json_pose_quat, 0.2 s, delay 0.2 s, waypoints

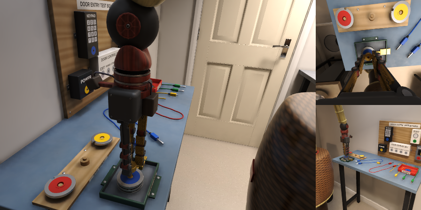R 458 157 70, 0 0 -100, 12 -99 0, 26. Camera 286 455 372, 33 -84 -43, -91 -40 7
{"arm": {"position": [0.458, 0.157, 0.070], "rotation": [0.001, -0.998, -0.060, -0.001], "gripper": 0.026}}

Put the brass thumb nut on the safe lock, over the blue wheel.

{"arm": {"position": [0.457, 0.159, 0.066], "rotation": [0.001, -0.998, -0.059, -0.002], "gripper": 0.000}}
